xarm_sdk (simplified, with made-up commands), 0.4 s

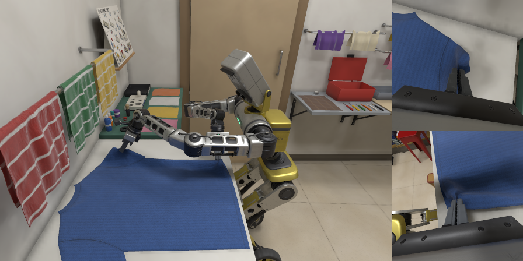R 224 111 833, 1 61 -79, 100 -2 0, 2. L 686 62 856, 51 -1 -86, -2 -100 0, 5. Base. Camera 398 1110 1526, -6 -88 -48, -100 5 2
right.set_servo_cartesian([224.4, 110.8, 833.0, 179.9, -37.7, 88.9])
right.set_gripper_position(15)
left.set_servo_cartesian([685.6, 61.8, 855.7, 179.9, -30.8, -0.9])
left.set_gripper_position(40)
base.move(0.0, 0.0, 0.0)

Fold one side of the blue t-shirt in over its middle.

right.set_servo_cartesian([225.1, 131.7, 851.8, 180.0, -37.7, 88.9])
right.set_gripper_position(3)
left.set_servo_cartesian([686.7, 95.7, 885.7, 175.9, -32.4, 1.1])
left.set_gripper_position(54)
